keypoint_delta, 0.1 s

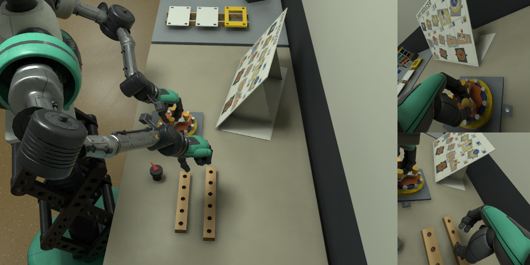R -13 922 773, 2 100 2, 79 -3 61, 30, tips 15 24 124, 23 69 125, 6 70 125, -10 40 66, -22 39 60. L -91 971 1007, 3 100 1, -79 3 -62, 13, tips 14 -33 124, 23 -62 125, 6 -61 124, -10 -40 62, -21 -40 56. Base. Camera 1051, 0 72 70, 100 0 0

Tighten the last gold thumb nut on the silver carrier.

R500500500504500503497500498t500500500i500500500m500499500r500500500l501501500 L501499500511500509489501496t504481493i498509497m500506498r500500497l500500498 B500500500
